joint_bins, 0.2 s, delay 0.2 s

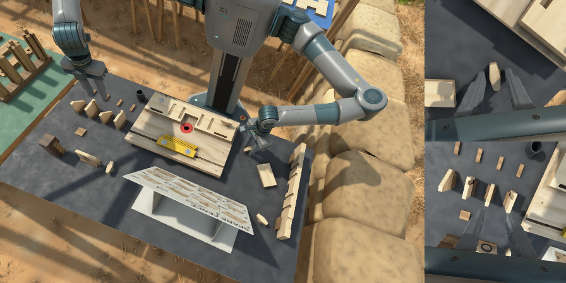R joints 120 50 -123 94 -72 81 26, 623 -378 1001, -1 0 -100, -18 98 0, 42. L joints 92 52 -108 122 -98 75 25, 498 262 826, 0 0 -100, -73 -69 0, 38. Torso joints 660. Base. Camera 1047 154 1748, -48 -6 -87, -34 93 13

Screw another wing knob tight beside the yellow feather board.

128 128 128 128 128 128 128 83 129 128 128 128 129 129 128 0 128 128 128 128
